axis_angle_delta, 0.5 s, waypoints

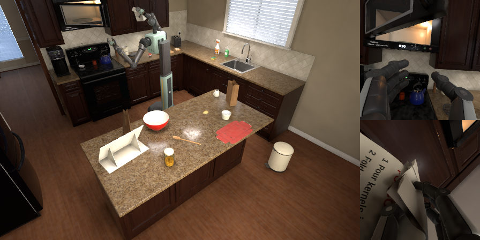R 597 -256 1784, 93 -5 36, -13 87 47, 0, tips 0 -6 142, 23 -4 144, 0 11 151, -23 -6 144. L 531 441 1468, 88 -40 26, -42 -91 1, 46, tips 0 33 145, 23 -31 146, 0 -32 147, -23 -31 146. Base. Camera -1996 2550 2303, 43 -68 -59, -85 -53 0

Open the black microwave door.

right position: -2.4 2.1 7.7; rotation: -0.20 -0.53 -0.82 6.5; gripper: 0.0; thumb: 0.0 0.7 -0.3; index: 0.0 -0.2 -0.1; middle: 0.0 -1.8 -0.8; ring: 0.0 -0.1 -0.1
left position: -0.1 0.1 0.0; rotation: 0.54 -0.32 -0.78 0.1; gripper: 4.7; thumb: 0.0 0.0 0.0; index: 0.0 -0.1 0.0; middle: 0.0 0.0 0.0; ring: 0.0 0.0 0.0
base: 0.0 0.0 0.0
